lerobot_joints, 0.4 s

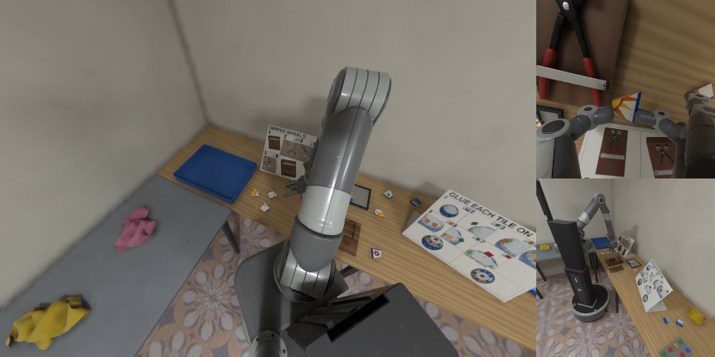R joints 45 37 5 129 -35 6 -60, 400 -282 88, 13 -10 -99, 63 77 0, 32, tips 0 -30 158, 30 103 173, 0 26 160, -30 103 173. Torso joints 861. Base. Head -25 53. Camera 8 126 923, 55 -26 -79, -42 -91 0
{"j1.pos": 44.7, "j2.pos": 36.9, "j3.pos": 5.2, "j4.pos": 129.4, "j5.pos": -34.5, "j6.pos": 5.7, "j7.pos": -60.1, "grip.pos": 21, "thumb_x.pos": 0.0, "thumb_y.pos": -29.6, "thumb_z.pos": 158.5, "index_x.pos": 30.3, "index_y.pos": 102.9, "index_z.pos": 173.0, "middle_x.pos": 0.0, "middle_y.pos": 25.5, "middle_z.pos": 160.4, "ring_x.pos": -30.3, "ring_y.pos": 102.9, "ring_z.pos": 173.0, "t1.pos": 861.0, "forward.pos": 0.0, "left.pos": 0.0, "turn_left.pos": 0.0, "pan.pos": -25.0, "tilt.pos": 52.5}

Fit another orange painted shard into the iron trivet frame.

{"j1.pos": 43.4, "j2.pos": 34.1, "j3.pos": -5.4, "j4.pos": 135.2, "j5.pos": -23.3, "j6.pos": -6.8, "j7.pos": -47.3, "grip.pos": 11, "thumb_x.pos": 0.0, "thumb_y.pos": -18.6, "thumb_z.pos": 153.4, "index_x.pos": 30.3, "index_y.pos": 97.6, "index_z.pos": 175.6, "middle_x.pos": 0.0, "middle_y.pos": 8.6, "middle_z.pos": 152.4, "ring_x.pos": -30.3, "ring_y.pos": 97.6, "ring_z.pos": 174.6, "t1.pos": 861.1, "forward.pos": 0.0, "left.pos": 0.0, "turn_left.pos": 0.0, "pan.pos": -24.9, "tilt.pos": 52.5}
